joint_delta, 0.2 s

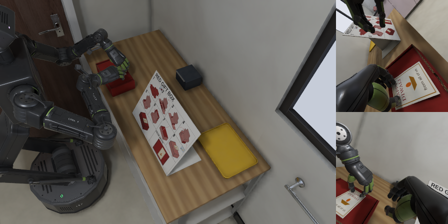R joints 71 43 -84 137 11 -74 92, 447 -34 184, 41 34 -85, 87 13 47, 18, tips 15 30 124, 21 63 125, 4 63 126, -13 64 121, -27 66 109. L joints 36 19 -22 100 52 -89 -47, 515 107 86, 25 5 -97, -23 97 -1, 28, tips 15 -25 125, 21 -68 125, 4 -68 125, -13 -69 121, -28 -71 109. Torso joints 394. Base. Camera 224 -1044 1188, 29 54 -79, 90 -44 3

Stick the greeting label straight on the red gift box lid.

R501500500500501500499500t500501500i500499500r500499500 L502501496499499493503505t500500500i502491501m500500500r500500500l500500500 B500500500
